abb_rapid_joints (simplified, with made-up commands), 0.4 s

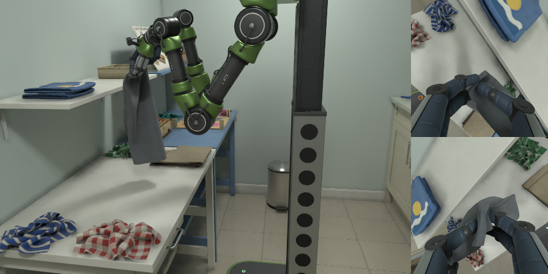R joints -30 36 132 4 -101 156, 553 22 1352, 53 5 -85, -55 -74 -39, 0, tips 0 -5 141, 12 12 146, -12 11 145. L joints -3 26 142 23 -102 152, 554 156 1314, 53 0 -85, 63 -67 40, 0, tips 0 5 141, 12 -9 145, -12 -5 144. Torso joints 728. Base. Camera 4 1472 1451, 19 -94 -28, -98 -19 -3
T_ROB_R: MoveAbsJ [-29.8,35.5,132.2,3.9,-100.8,155.7], v10, fine, tool0;
T_ROB_R: g_MoveTo 0.0;
T_ROB_R: Set_thumb [0.0,-5.1,141.4];
T_ROB_R: Set_index [11.5,11.8,145.6];
T_ROB_R: Set_middle [-11.5,11.4,145.3];
T_ROB_L: MoveAbsJ [-3.4,25.9,141.9,22.9,-102.0,152.0], v10, fine, tool0;
T_ROB_L: g_MoveTo 0.0;
T_ROB_L: Set_thumb [0.0,5.0,141.0];
T_ROB_L: Set_index [11.5,-8.5,144.8];
T_ROB_L: Set_middle [-11.5,-5.5,143.6];
Set_torso [728.4];
Set_base [0.0,0.0,0.0];

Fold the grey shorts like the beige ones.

T_ROB_R: MoveAbsJ [-29.9,35.6,132.2,3.8,-100.9,155.6], v10, fine, tool0;
T_ROB_R: Set_thumb [0.0,11.5,132.1];
T_ROB_R: Set_index [11.5,-5.2,137.5];
T_ROB_R: Set_middle [-11.5,-4.7,138.0];
T_ROB_L: MoveAbsJ [-3.6,25.8,142.2,22.8,-102.1,152.1], v10, fine, tool0;
T_ROB_L: Set_thumb [0.0,-10.0,132.8];
T_ROB_L: Set_index [11.5,8.2,136.9];
T_ROB_L: Set_middle [-11.5,6.2,137.6];
Set_base [0.0,-0.3,0.0];
